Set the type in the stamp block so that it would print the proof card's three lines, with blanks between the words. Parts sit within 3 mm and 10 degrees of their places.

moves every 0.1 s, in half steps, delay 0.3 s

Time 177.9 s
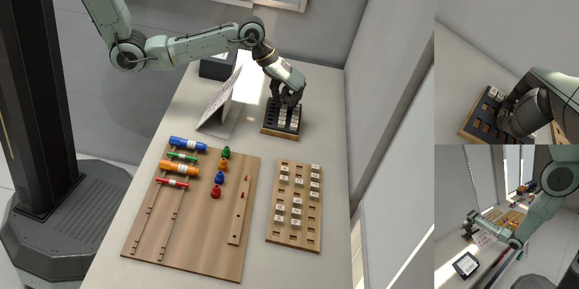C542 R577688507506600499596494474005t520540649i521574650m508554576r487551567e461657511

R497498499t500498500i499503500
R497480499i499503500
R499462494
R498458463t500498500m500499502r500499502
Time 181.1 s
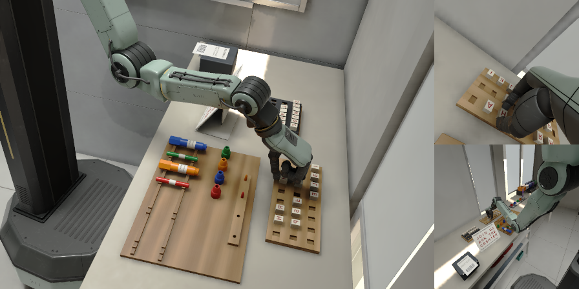C542 R569692435500600500597500476006t519538649i521573651m508552589r487548580e467650483

Rm500500496r500500496
R501496502m500500496r500500497
R500484500m500500496r500500497
R500468500m500500496r500501497
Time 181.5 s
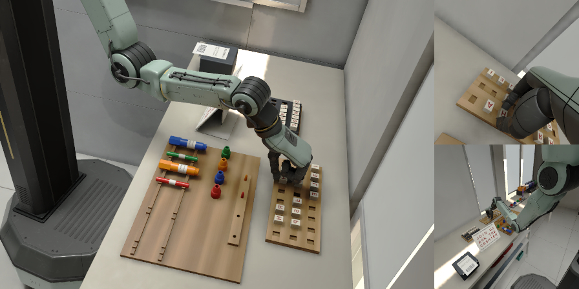C542 R569692435500600500597500476004t519538649i521572650m508552586r487548576e467650483

R501458502
R501456511t502513496m500500496r500501497
R504462542
R511472575500500500500m500501497r500501497
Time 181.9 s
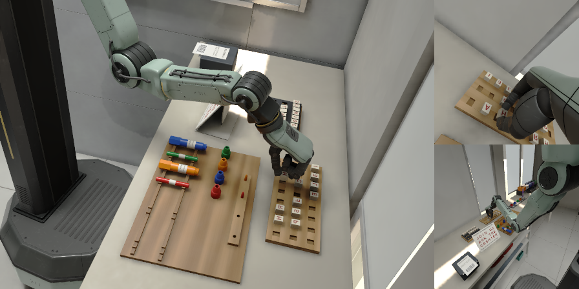C542 R569686435500600500597500476004t519539648i521572650m508552581r487549572e468649482

R513486598499502498500
R513496611
R512500614501500497500t502512497m500501499r500502499
R513500613501500497500
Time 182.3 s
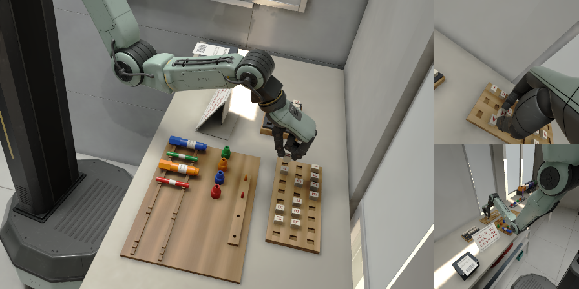C542 R571680447501600500597499476005t519539648i521573650m508553577r487550569e468650486

R514502615
R514500615499500498500
R513500616
R512500614501502497500
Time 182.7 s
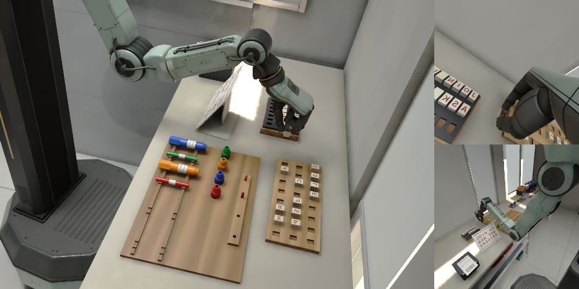C542 R574680475503600499597497475006t520539648i521572650m508554576r487552568e465655499

R513500607
R511502599501500497500
R508508574
R506514546
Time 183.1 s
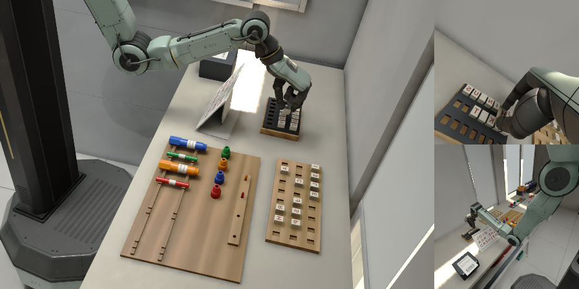C542 R577680497504600499596496474006t520539648i521572650m508554576r487552568e464656506

R502510519
hold
hold
hold
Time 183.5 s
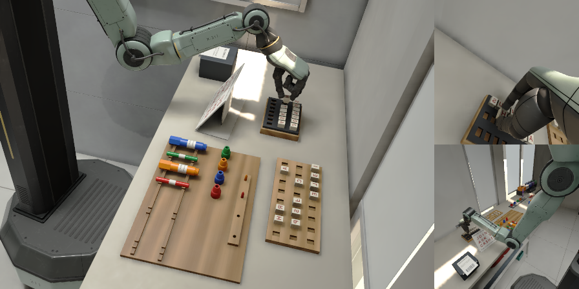C542 R578682511505600499596495474006t520539649i521572650m508554576r487552568e464656512

R500510500501500502500
R501520497503500505500
R501522497
R502518499
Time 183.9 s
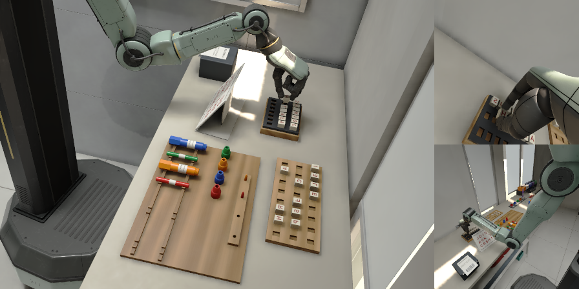C542 R578682511505600499596495474006t520539648i521572650m508554576r487552568e464656512

R500514500
R498510501
hold
R500506500
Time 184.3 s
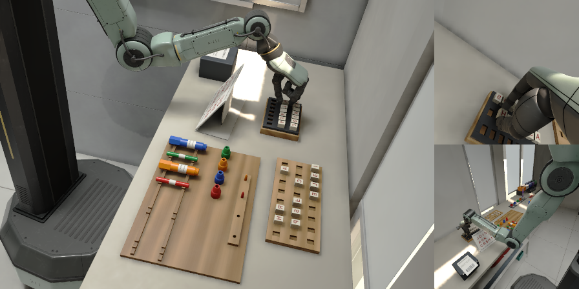C542 R578686511503600500597497474006t520538649i521572650m508554576r487552568e464656512

hold
R500504500
hold
R500508500
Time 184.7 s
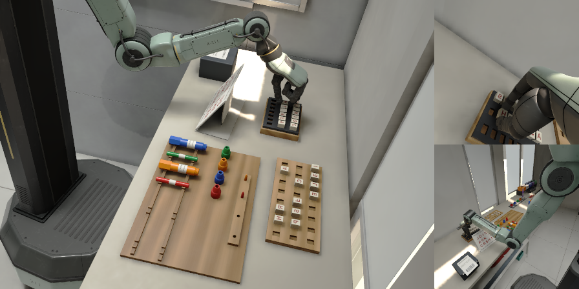C542 R578687511503600500597497474006t520538649i521572650m508554576r487552568e464656512

R500510500
R500512500
Rt501510497i501491497
R500508500t500503499i500497499
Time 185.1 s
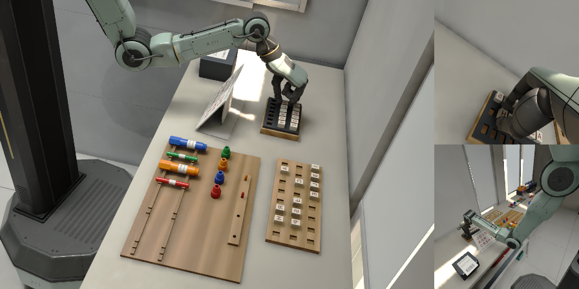C542 R578688511503600500597497474006t520538649i521572650m508554576r487552568e464656512

R498504501t500499500i500501500
hold
R498502501i500501500
R498500501t500499500i500502500
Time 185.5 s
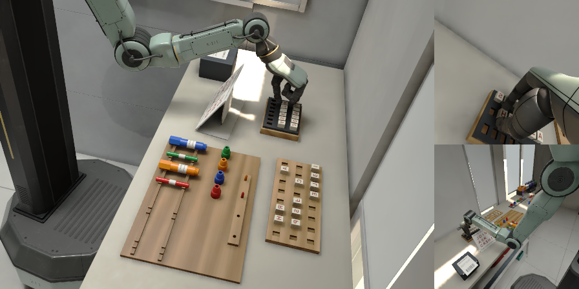C542 R578688511503600500596497474007t519537649i521572650m508554576r487552568e464656512

R498496501t500497500i499504500
R497478499i499504500
R500460491i499504500
R507460459t501500500m500500502r500499502
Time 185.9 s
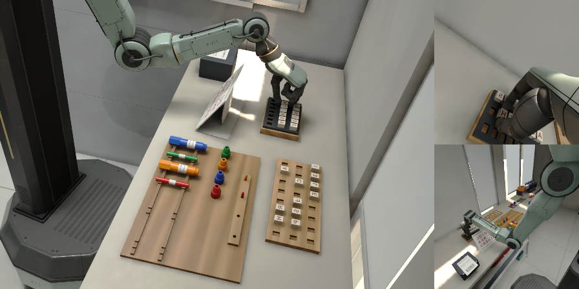C542 R578688511503600500597497474009t519536649i521574650m508554576r487552568e464656512

R515472424t500501500i500501500m500498505r500497507
R520486398499500503500m500499509r500497508
R521498384m500500506r500498508
R520500382500498500500m500500503r500499505
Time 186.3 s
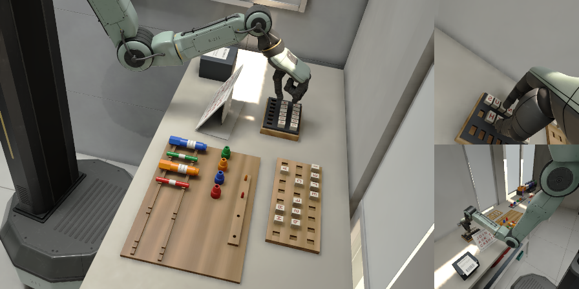C542 R579680505503600500597497474013t520534649i520578650m508554577r487551569e466655511

R520500382500498500500t500502500i500498500m499500506r500500504
R520500382t500503499i500497499m499500505r500500502
R522500382500500500500t501507498i501493498m500500501r500500499
R522500382t500501500i500499500m500500501r500500501
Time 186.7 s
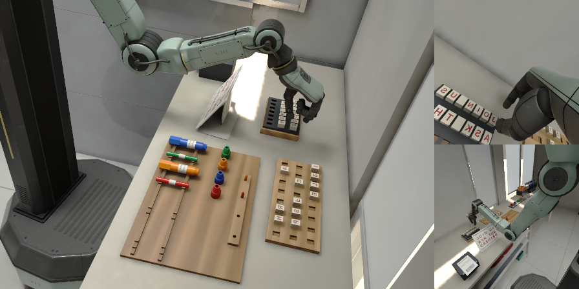C542 R583680480501600500597499475012t519535649i521578650m508553584r487548578e472652501

R521500384498500501500t500498501r500500501
R517510399498498501500r500500501
R514522418
R508536452
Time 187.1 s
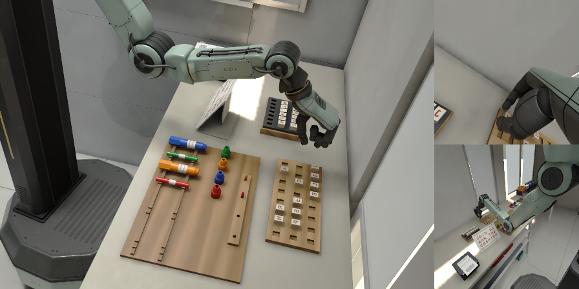C542 R588680451500600501597500476007t520538648i521575650m508552589r487548580e481643486

R504538485
R501526502
R500508504
hold
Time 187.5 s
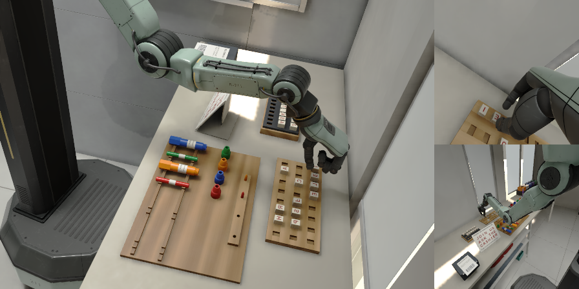C542 R590686439500600501597500477009t520536649i521576650m508552589r487548580e484638480

hold
hold
hold
R499500503
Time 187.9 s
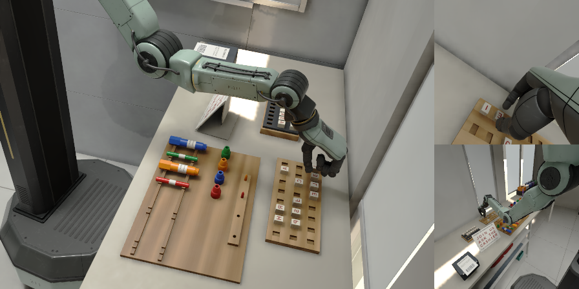C542 R590688439500600500597500476009t520536649i521576650m508552589r487548580e483639480

hold
R501502502
hold
R500500500
hold
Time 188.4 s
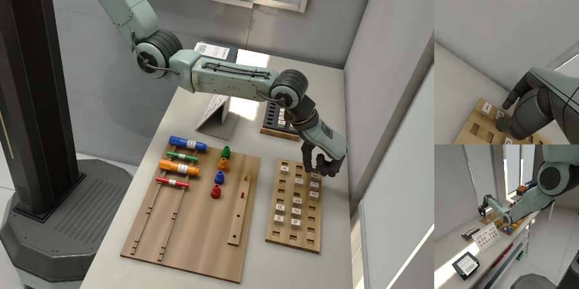C542 R590688440500600500597500476009t520536649i521576650m508552589r487548580e483639480

R499502498
R499510498
R499516498
R500518500
R500512500t500504500i500497500
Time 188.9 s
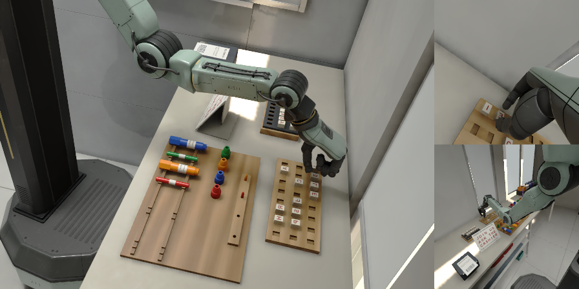C542 R590688440500600500597500476009t520536649i521576650m508552589r487548580e483639480

Rt500506500i501496500
R500502500t500506500i501496500
Rt500503499i500498499
Rt501507498i501493498m500500498r500500498
